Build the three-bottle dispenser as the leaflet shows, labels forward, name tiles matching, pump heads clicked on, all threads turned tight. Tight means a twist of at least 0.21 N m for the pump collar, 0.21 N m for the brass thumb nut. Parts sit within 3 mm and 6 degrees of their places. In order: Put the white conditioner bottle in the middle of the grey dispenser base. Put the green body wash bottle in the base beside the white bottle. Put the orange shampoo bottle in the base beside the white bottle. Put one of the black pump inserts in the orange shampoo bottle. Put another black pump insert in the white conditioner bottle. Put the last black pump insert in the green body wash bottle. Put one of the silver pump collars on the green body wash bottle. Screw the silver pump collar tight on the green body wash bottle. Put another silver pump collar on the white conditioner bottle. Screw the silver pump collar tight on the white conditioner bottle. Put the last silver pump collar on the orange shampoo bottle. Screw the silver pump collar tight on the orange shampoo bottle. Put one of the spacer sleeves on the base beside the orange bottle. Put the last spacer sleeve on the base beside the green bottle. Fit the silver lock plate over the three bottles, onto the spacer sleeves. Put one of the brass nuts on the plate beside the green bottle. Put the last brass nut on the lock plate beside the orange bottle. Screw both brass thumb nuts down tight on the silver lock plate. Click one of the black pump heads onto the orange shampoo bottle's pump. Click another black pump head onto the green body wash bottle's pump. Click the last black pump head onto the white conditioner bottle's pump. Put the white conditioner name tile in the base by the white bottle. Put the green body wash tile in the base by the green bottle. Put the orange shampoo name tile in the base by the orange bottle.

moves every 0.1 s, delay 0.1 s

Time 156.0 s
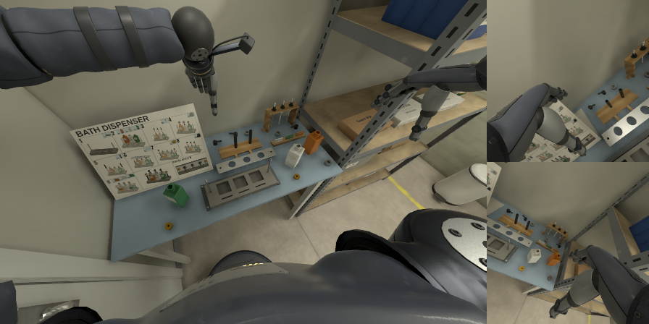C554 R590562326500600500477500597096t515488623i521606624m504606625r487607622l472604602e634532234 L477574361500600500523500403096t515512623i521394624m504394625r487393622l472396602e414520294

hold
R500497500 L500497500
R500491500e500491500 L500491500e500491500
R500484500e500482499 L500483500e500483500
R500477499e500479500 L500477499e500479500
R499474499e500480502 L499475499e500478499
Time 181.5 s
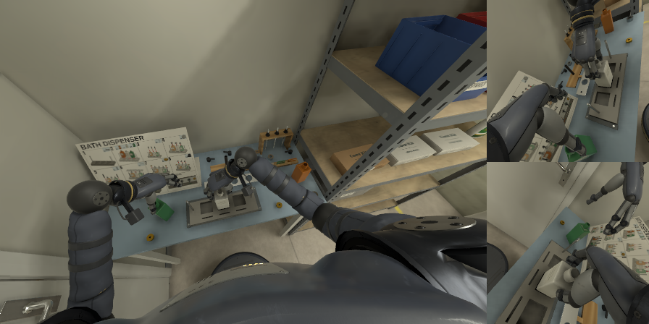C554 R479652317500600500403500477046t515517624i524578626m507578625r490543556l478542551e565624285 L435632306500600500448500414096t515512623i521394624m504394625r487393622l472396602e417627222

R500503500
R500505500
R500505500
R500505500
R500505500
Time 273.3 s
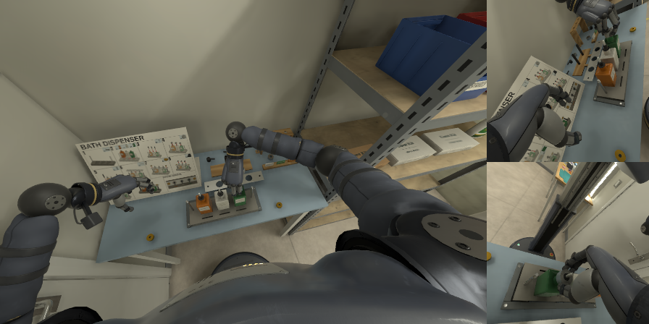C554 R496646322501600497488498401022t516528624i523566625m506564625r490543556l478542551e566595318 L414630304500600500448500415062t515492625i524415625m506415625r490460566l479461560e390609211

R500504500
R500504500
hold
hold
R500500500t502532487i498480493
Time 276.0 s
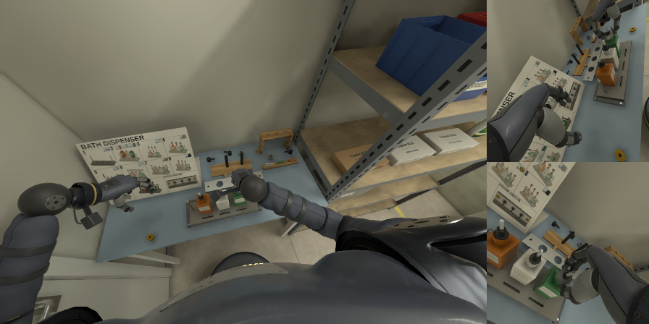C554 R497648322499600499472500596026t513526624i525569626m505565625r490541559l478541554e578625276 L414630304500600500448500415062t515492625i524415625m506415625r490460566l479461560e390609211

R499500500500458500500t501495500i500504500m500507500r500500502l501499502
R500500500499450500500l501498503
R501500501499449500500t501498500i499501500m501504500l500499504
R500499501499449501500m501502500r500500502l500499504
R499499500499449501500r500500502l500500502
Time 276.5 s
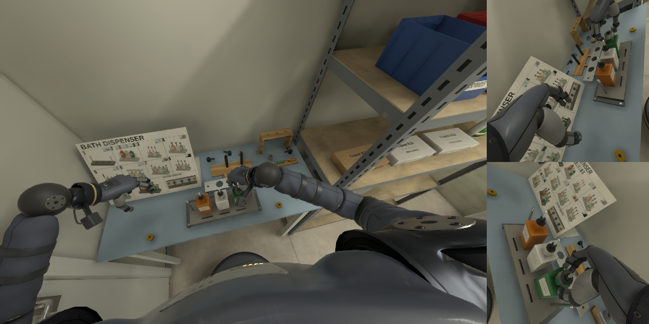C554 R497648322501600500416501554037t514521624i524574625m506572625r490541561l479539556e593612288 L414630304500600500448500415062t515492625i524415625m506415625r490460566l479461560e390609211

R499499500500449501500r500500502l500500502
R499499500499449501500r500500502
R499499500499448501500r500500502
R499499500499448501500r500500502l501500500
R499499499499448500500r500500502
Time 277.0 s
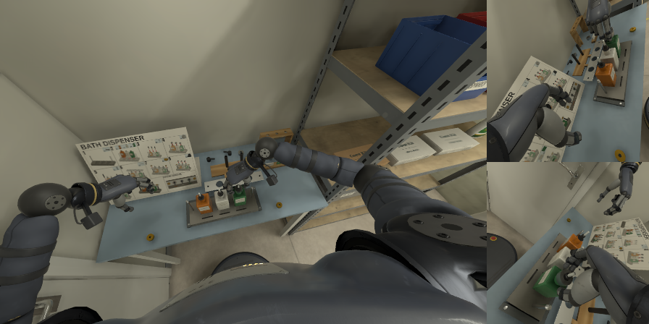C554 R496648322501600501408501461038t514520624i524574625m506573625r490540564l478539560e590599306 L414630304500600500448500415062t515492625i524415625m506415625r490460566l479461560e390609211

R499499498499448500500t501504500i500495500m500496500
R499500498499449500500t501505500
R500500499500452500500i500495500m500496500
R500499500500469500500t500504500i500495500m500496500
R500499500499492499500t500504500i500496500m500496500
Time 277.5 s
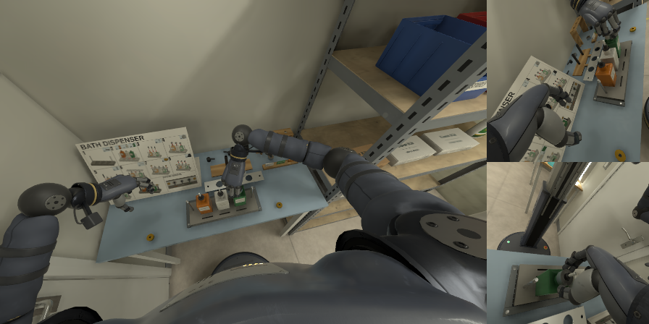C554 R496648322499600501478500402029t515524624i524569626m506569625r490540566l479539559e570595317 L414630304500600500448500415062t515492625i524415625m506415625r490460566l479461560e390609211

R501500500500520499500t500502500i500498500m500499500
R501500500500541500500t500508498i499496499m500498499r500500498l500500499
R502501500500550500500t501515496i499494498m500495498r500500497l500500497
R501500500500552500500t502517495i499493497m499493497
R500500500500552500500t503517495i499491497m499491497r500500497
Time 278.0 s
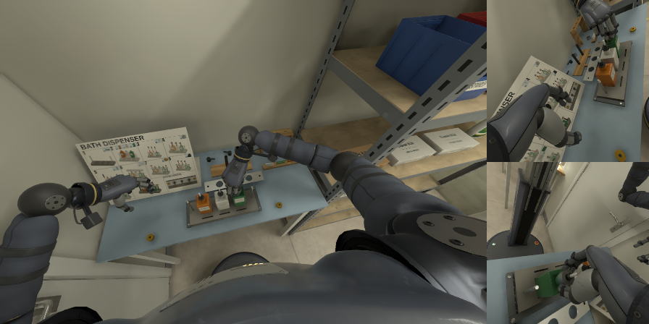C554 R496648322501600500441500419025t514527624i524566625m507568625r490540565l479539558e579598313 L414630304500600500448500415062t515492625i524415625m506415625r490460566l479461560e390609211

R500500500500552501500t503516496i499491498r500500497l501501498
R501500500501552501500l501501498
R501500500501551501500r500500497l501501498
R500500500500551501500r500500497l500500498
R500500500500552500500
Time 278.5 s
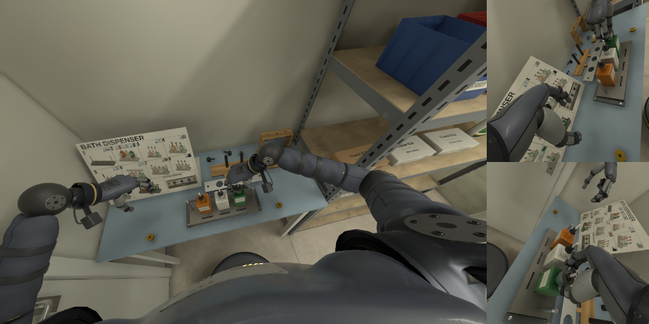C554 R497648322501600500400501504024t514527624i524566625m506567625r490540561l479540555e596602299 L414630304500600500448500415062t515492625i524415625m506415625r490460566l479461560e390609211

R500500500501552500500r500501497l500500498e485535465
R500500500501552500500
R500500499501553500500
R501500499501549499500t503516496r499501499l500501499
R501499500501531499500
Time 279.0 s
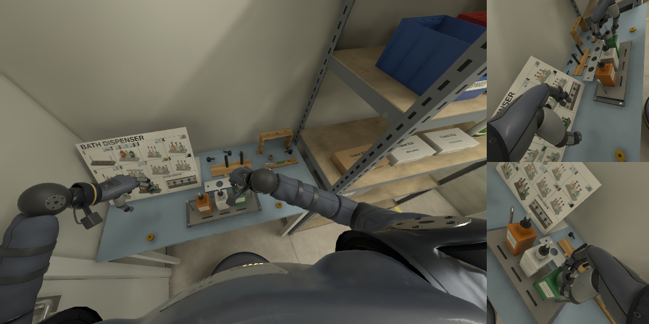C554 R497648322499600499448500585024t514527624i524566625m506567625r491541557l479540552e586620281 L414630304500600500448500415062t515492625i524415625m506415625r490460566l479461560e390609211

hold
R500500500500502499500t503514496i498493498m500493498r500501499l500501499
hold
Rr500501499
R500500500i499492498
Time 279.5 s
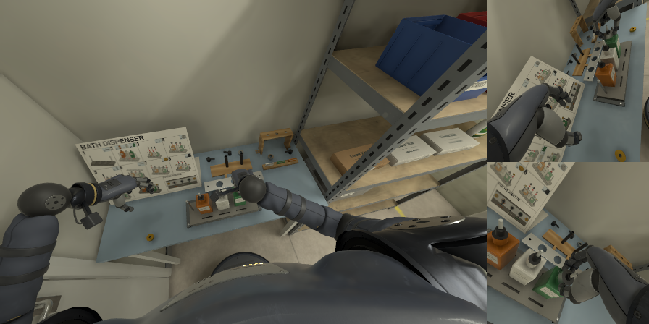C554 R497648322500600500473500596024t515527624i524566625m506567625r490542556l478542551e578624277 L414630304500600500448500415062t515492625i524415625m506415625r490460566l479461560e390609211

Rt501510497i499494498m500495498
Rt500504499i500498499m500498499
R501500500500499500500t500499500i500501500m500501500
Rt500498500i500502500m500502500
R500500500500496500500t500497500i500503500m500504500
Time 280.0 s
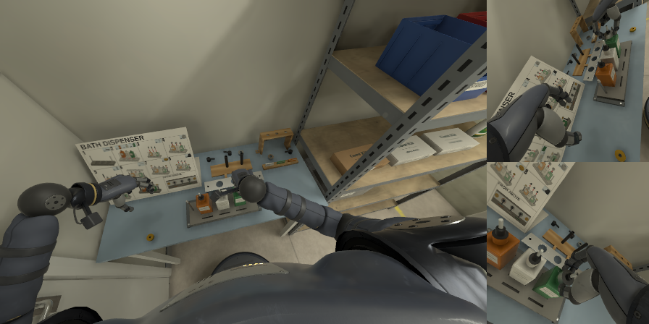C554 R497648322500600500472500596026t515526624i524567625m506568625r490543555l478542551e578624277 L414630304500600500448500415062t515492625i524415625m506415625r490460566l479461560e390609211

R499500500500478500500t500496500i500504500m500504500e523486514
R499500500500459500500t500496500i500505500m500504500r500497503l500498504
R501500501500450501500r500498506l500499503
R501500501499448501500r500499505l501498506
R500499501499449501500r500500503l500500503
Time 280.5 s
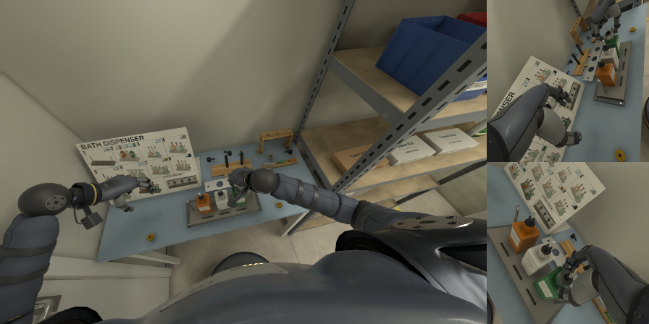C554 R497648322501600500428500569036t515521624i524572625m506573625r490540558l478541553e591615286 L414630304500600500448500415062t515492625i524415625m506415625r490460566l479461560e390609211

R499499500499449501500m501500500r500501504l500500503
R498499500499449501500l500500502
R499499501499449501500e486483528
R499499500499449501500r500500502
R499499499499448501500l500500501
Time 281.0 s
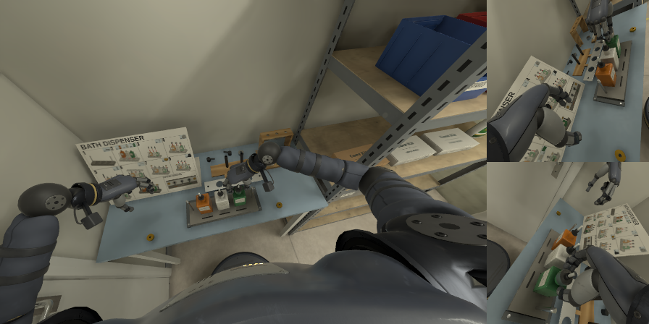C554 R497648322501600500402501480037t515521624i524573625m507573625r490541564l478540558e594599304 L414630304500600500448500415062t515492625i524415625m506415625r490460566l479461560e390609211

R499500499500448500500r500499501
R499500499500448500500t500504500i500496500m500496500r500499501l501499501
R499499499499448500500i500495500l501499501
R500499499499452499500t500504500m500496500
R500500499500470499500t500504500i500495500m500495500
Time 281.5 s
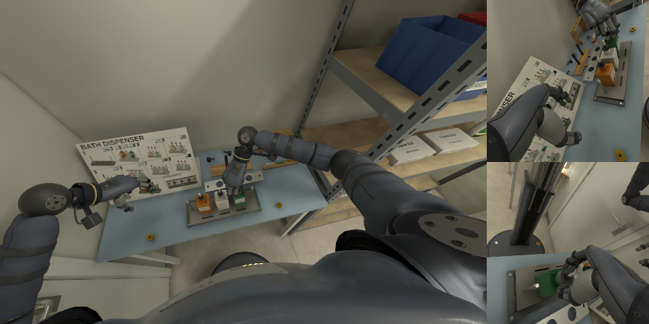C554 R496648322499600500462500407032t515523624i524570625m507570625r490540566l479539559e574596316 L414630304500600500448500415062t515492625i524415625m506415625r490460566l479461560e390609211

R500500499500492500500
R501500500500519500500t500499500i500499500m500499500
R501500500500541500500t500506499i499498499m500499499r500500499l500500499
R502500501500550500500t501513497i499495498m499496498r500500497l500500497e542507482
R502500501500552500500t502518496i499492498m499494498
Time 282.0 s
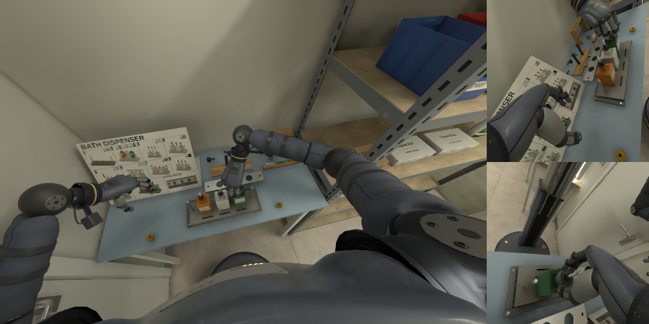C554 R496648322500600500458500409027t515524624i524567625m507567625r490540566l479539559e575596315 L414630304500600500448500415062t515492625i524415625m506415625r490460566l479461560e390609211

R501500500500552500500t503515496r500500497l501500497
R500500500500551501500t503515496i499489498m500493498r500500497l501501498
R500500500500550501500l501501498
R501500499500550501500r500500497l500501498
R501500499500550500500t504515496i498489497r500500497l500500498
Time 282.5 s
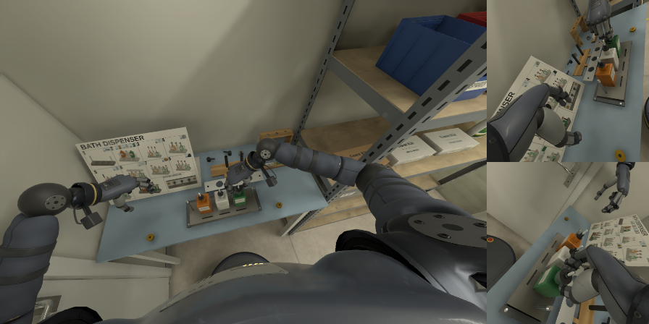C554 R496648322501600500401501484023t514528624i525567626m506564624r490540561l479540555e594599303 L414630304500600500448500415062t515492625i524415625m506415625r490460566l479461560e390609211

R500500500501549500500
R500501500501550500500r500501497l500501498
R500500499501552500500
R500500499501552500500
R500500500501551499500
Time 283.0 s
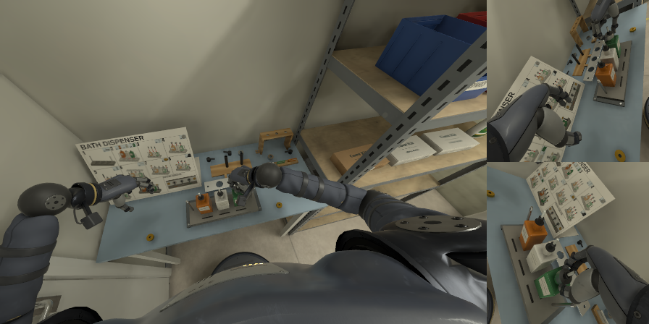C554 R497648322500600499429500571023t515528624i525567626m506564624r490541557l479541552e592613288 L414630304500600500448500415062t515492625i524415625m506415625r490460566l479461560e390609211

R500500500500535499500m500496499r499501499l500501499
R499500500500514499500
R500500500501503499500t503511497i498492497m500498499
R501500500t503510498i498492498r500502499
Rm500498499
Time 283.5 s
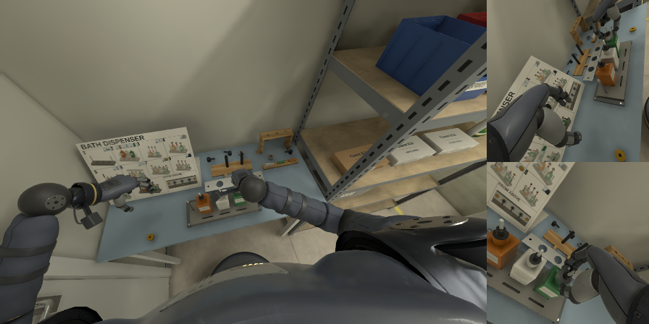C554 R497648322500600500473500596023t515528624i525567626m506564625r490542556l478542551e580623280 L414630304500600500448500415062t515492625i524415625m506415625r490460566l479461560e390609211

hold
Rt503509498i498493498
Rt501504499i499497499m500499500
R500500500500499500500t500499500i500501500m500501500r500499500
Rt500498500i501502500m500502500
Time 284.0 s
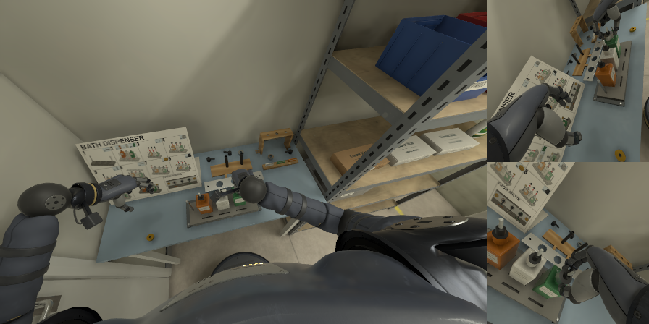C554 R497648322500600500473500596024t515527624i524568625m506565624r490543556l478542551e580623280 L414630304500600500448500415062t515492625i524415625m506415625r490460566l479461560e390609211

R500500500500498500500t500497500i500503500m500504500
R499500500500482500500t500496500i500504500m500504500
R499500501500462500500t500495500i500504500m500506500r500498502l500498503
R501500501500451500500t500497500r500498506l500499503
R501500501499449500500i500501500m500503501l501498506
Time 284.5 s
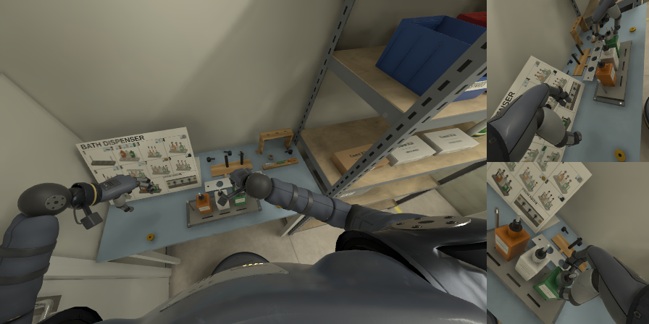C554 R497648322501600500446500584034t515522624i524572626m506570625r490542556l478542551e587618284 L414630304500600500448501415062t515492625i524415625m506415625r490460566l479461560e390609211

R500500500499449501500m500502501l500500504
R499499500499449501500r500500502
R499499501499450501500r500500502l500500502
R499499501499450501500r500500502
R500499500500450501500r500500502
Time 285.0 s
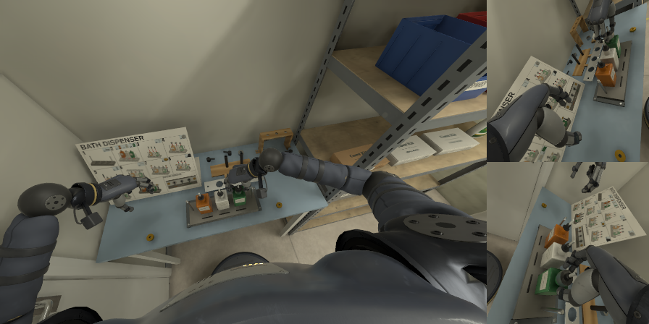C554 R496649322501600500400501503038t515520624i524574626m506573625r490540563l478540557e596600301 L414630304500600500448500415062t515492625i524415625m506415625r490460566l479461560e390609211

R500499500499449501500r500500502l500500501
R500500499499449500500r500500502
R499500499499448500500t500502500i500498500m500498500l501499501
R499500499500448500500t500505500i500494500m500495500
R499499499500449500500m500495500
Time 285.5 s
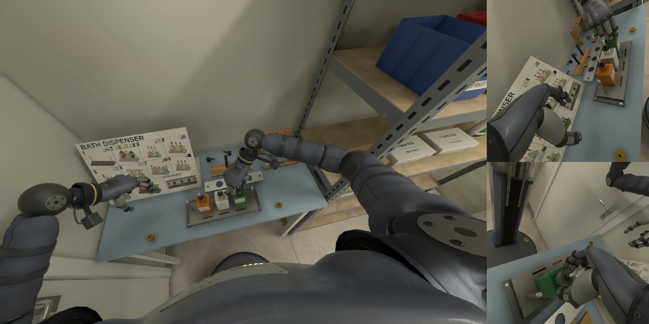C554 R496649322500600500440500420037t515521624i524573626m506573625r490540566l478540559e580595314 L414630304500600500448500415062t515492625i524415625m506415625r490460566l479461560e390609211

R500499499499464499500t500504500i500494500m500495500
R500499500499485499500t500504500i500496500m500495500
R501500500500511499500t500501500i499498500m500499500
R501500500501536500500t501507499i499496499m500497499r500500499l500500499
R502500500500549500500t502514496i499493498m500495497r500500497l500500497
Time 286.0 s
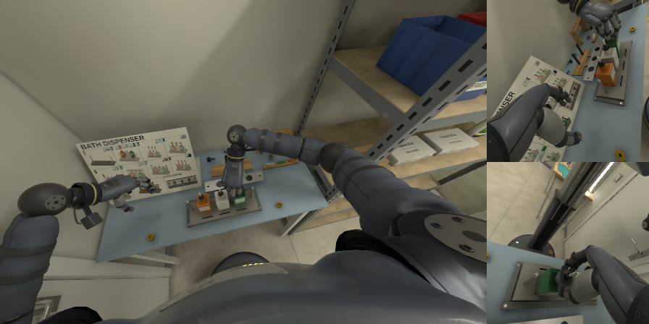C554 R496648322500600500479500402027t515525625i524567626m506566626r490540566l479539559e570593319 L414630304500600500448500415062t515492625i524415625m506415625r490460566l479461560e390609211

R501500500500551500500t502517495i499491497m500493497
R501500501500551500500r500500497
R500500501500552501500t502517496i498490498m500492498r500500497l501501498
R500500500501552501500i498490498l501501498
R500500499501550501500t503516496r500500497l501501498e522514471
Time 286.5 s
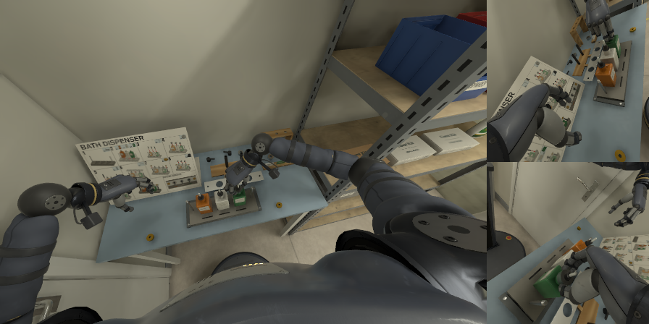C554 R496649322501600500408501460024t514527624i524566625m506566625r490540562l479539556e591597307 L414630304500600500448500415062t515492625i524415625m506415625r490460566l479461560e390609211

R501500500500549501500t503517495m500492497r500500497l500500498e512523468
R501500500500549500500t503515496i499492497m500493497l500500498
R500500500501550500500t503512497i499493498m500495498r500501498l500500498
R499500500501551500500t503511497i499494498l500501498
R500500500501552500500t503512497i498493498r499501498
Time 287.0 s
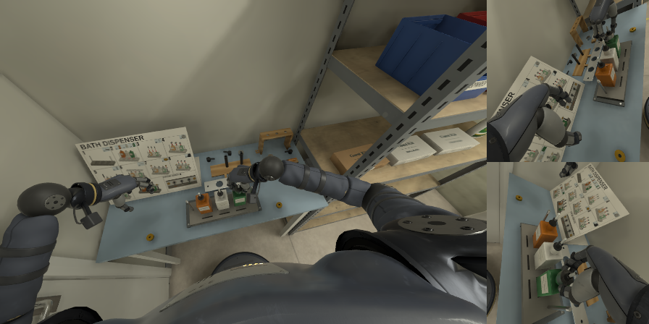C554 R497649322500600499414500550024t514527624i524566625m506565625r491540558l479540553e595609291 L414630304500600500448500415062t515492625i524415625m506415625r490460566l479461560e390609211

R501500500501553499500t503514496i498492498m499494498r499501499
R500500499501541499500t503517496i498491498m499493498l500501499
R500500499501520499500t503517495m500493497r500502499
hold
R501500501
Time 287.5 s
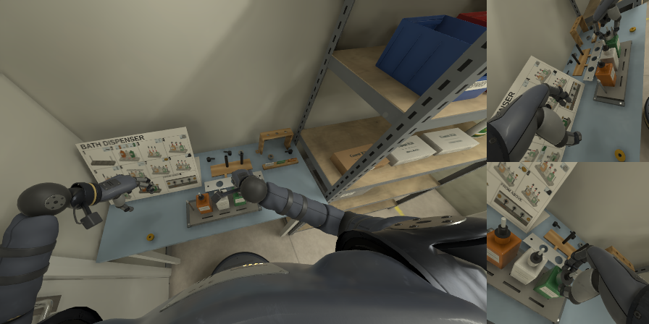C554 R497648322500600500472500596024t515527624i524566626m506565625r490542557l478542551e580623278 L414630304500600500448500415062t515492625i524415625m506415625r490460566l479461560e390609211

R501500501500500500500t502516496
hold
hold
Rt501508498i499495499m500496499
R500500500500499500500t500501500i500501500m500500501
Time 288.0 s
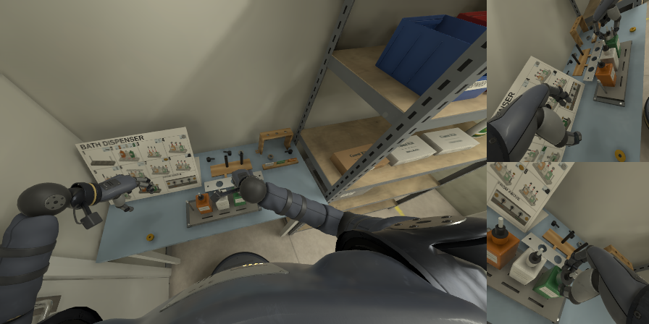C554 R497649322500600500473500596024t515527624i524566626m506565625r490543556l478542551e579623278 L414630304500600500448500415062t515492625i524415625m506415625r490460566l479461560e390609211

Rt500499500i500502500m500502500
R500500500500496500500t500498500i500503500m500503500
R500500500500478500500t500497500i500503500m500504500
R499500500500459500500t500494500i500506500m500506500r500499502l500499501
R500500501500450500500t500495500i500504500r500497503l501497503
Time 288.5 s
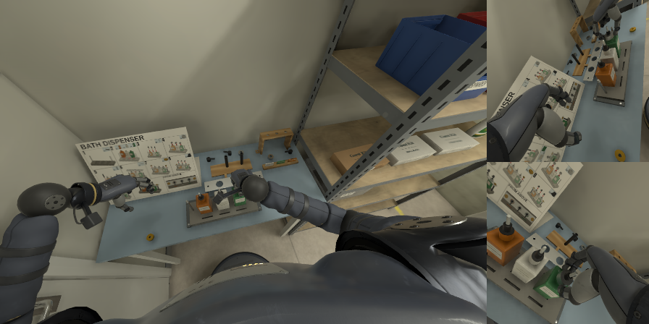C554 R497649322500600500458500591030t515524624i524569626m506569625r490543556l478542551e584621280 L414630304500600500448500415062t515492625i524415625m506415625r490460566l479461560e390609211

R501500501499448500500t500498500r500498506l500499504
R500499500499449501500l500499503
R499498500499449501500r500500503l500499506
R499499501499450501500r500500502
R499499501499451501500r500500502
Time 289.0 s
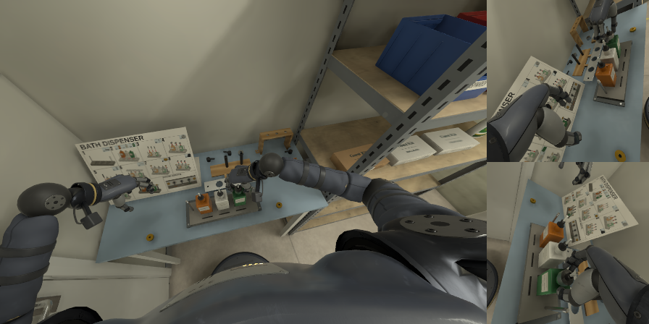C554 R497649322501600500402501518038t515520624i524573626m506573625r490540562l478539556e596603298 L414630304500600500448500415062t515492625i524415625m506415625r490460566l479461560e390609211

R499499500499450501500r500500502
R499499500499449501500r500500502
R498499499500448501500r500500502
R498499498500448500500t500503500i500494499m500497500
R499499499500449499500t500505500i500493499m500495500
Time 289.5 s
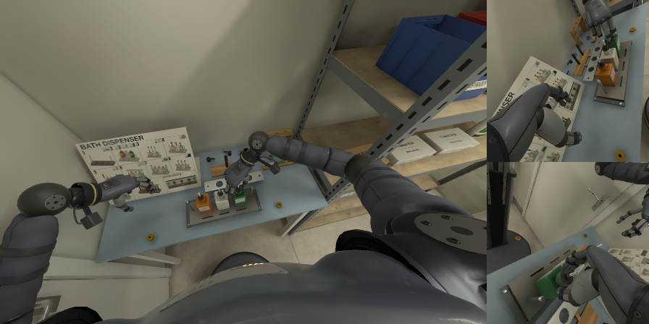C554 R496649322500600501429500430038t515520624i524573626m506573625r490540565l478539559e584596312 L414630304500600500448500415062t515492625i524415625m506415625r490460566l479461560e390609211

R500499499499451499500t500505500i500493500m500495500
R500500499499467499500t500504500i500496500m500495500
R500500500500489500500t500501500i499500500m500499500
R501500500500517500500t500507498i499497499m500497499r500500499l501501499
R501500500500540500500t501514496i499494498m500495497r500500497l501501497
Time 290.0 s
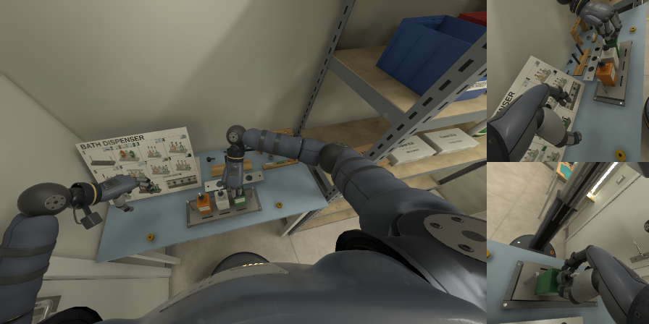C554 R496648321500600500487500401027t515525625i524567626m506568626r490540566l478539559e568593319 L414630304500600500448500415062t515492625i524415625m506415625r490460566l479461560e390609211

R502501501500550500500t501516496i499492498m500493497
R501500501500551500500t502516496i499491498m500492497r500500497
R500500500500552500500r500500497l500500498
R500500500500552501500t503515496l500500498
R500500500500551501500r500500497l500501498
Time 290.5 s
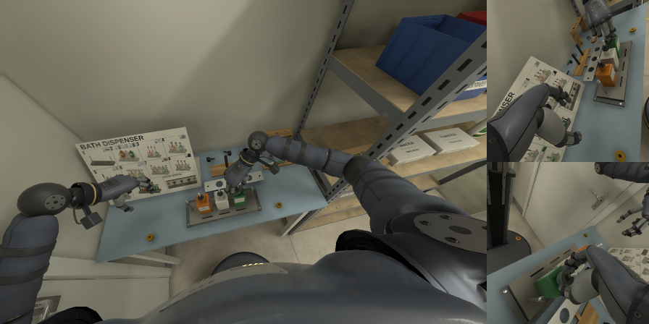C554 R496649322501600500416501446024t514527624i524566625m507567625r490540562l479540556e587598309 L414630304500600500448500415062t515492625i524415625m506415625r490460566l479461560e389609211

R500500500500550501500m499492498r500500497l501501498e520514471
R501500500500550500500e509524466
R501500500501551500500r500501498l500501498
R500500500501552500500
R500500500501552500500
